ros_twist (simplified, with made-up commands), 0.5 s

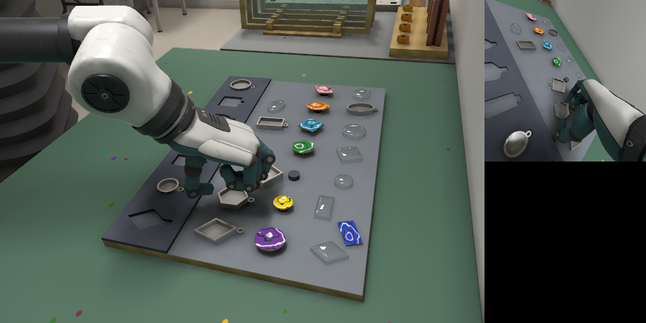R 459 -518 29, 0 0 -100, 100 4 0, 27, tips 16 18 107, 17 76 107, 6 43 74, -10 40 66, -22 39 59. Base. Camera 414 -938 380, 12 80 -59, 98 -20 -8

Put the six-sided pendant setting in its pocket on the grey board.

twist: {linear: {x: 0.004, y: 0.000, z: -0.030}, angular: {x: 0.00, y: 0.00, z: 0.00}}
gripper: {position: 0.027}
thumb: {thumb_x: 0.000, thumb_y: 0.000, thumb_z: 0.000}
index: {index_x: 0.000, index_y: 0.000, index_z: 0.000}
middle: {middle_x: 0.000, middle_y: 0.000, middle_z: 0.000}
ring: {ring_x: 0.000, ring_y: 0.000, ring_z: 0.000}
little: {little_x: 0.000, little_y: 0.000, little_z: 0.000}
cmd_vel: {linear: {x: 0.000, y: 0.000}, angular: {z: 0.000}}
